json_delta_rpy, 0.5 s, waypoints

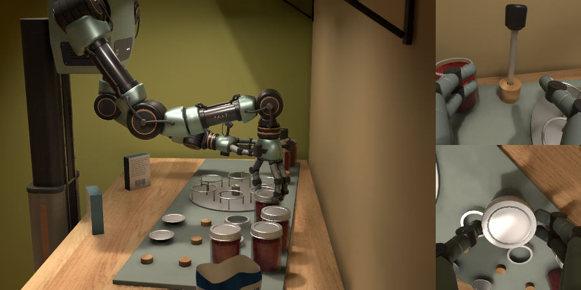R 558 -253 119, -1 1 -100, 63 -77 -1, 63, tips 0 -40 145, 12 40 147, -12 41 147. L 531 199 120, 96 -26 -12, -26 -97 0, 79, tips 0 49 146, 12 -48 147, -12 -47 147. Base. Camera 541 -1708 587, -8 97 -23, 100 8 -1

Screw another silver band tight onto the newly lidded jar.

{"right": {"position": {"x": 0.2, "y": -0.9, "z": -1.9}, "rotation": {"roll": 0.0, "pitch": 0.0, "yaw": -0.2}, "grip": 0.39, "thumb": {"thumb_x": 0.0, "thumb_y": 36.4, "thumb_z": -11.0}, "index": {"index_x": 0.0, "index_y": -28.8, "index_z": -6.0}, "middle": {"middle_x": 0.0, "middle_y": -30.3, "middle_z": -6.9}}, "left": {"position": {"x": 4.0, "y": 46.3, "z": -12.9}, "rotation": {"roll": -0.1, "pitch": 0.2, "yaw": 13.3}, "thumb": {"thumb_x": 0.0, "thumb_y": 0.0, "thumb_z": 0.1}, "index": {"index_x": 0.0, "index_y": -0.9, "index_z": -0.1}, "middle": {"middle_x": 0.0, "middle_y": -0.9, "middle_z": 0.0}}, "base": {"forward": -0.4, "left": 0.5, "turn_left": 0.0}}
